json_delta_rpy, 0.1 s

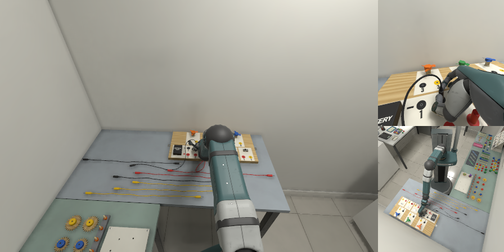R 755 -194 37, 59 31 -74, 52 -85 6, 4, tips 18 32 106, 20 59 108, 7 45 62. Base. Camera 20 141 872, 72 -29 -63, -37 -93 0

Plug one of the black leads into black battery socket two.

{"arm": {"position": {"x": -0.5, "y": -0.4, "z": 0.1}, "rotation": {"roll": -0.9, "pitch": 1.5, "yaw": 0.9}, "grip": 0.13, "index": {"index_x": -0.6, "index_y": 2.0, "index_z": 0.0}, "middle": {"middle_x": 0.0, "middle_y": -0.5, "middle_z": 3.0}}}
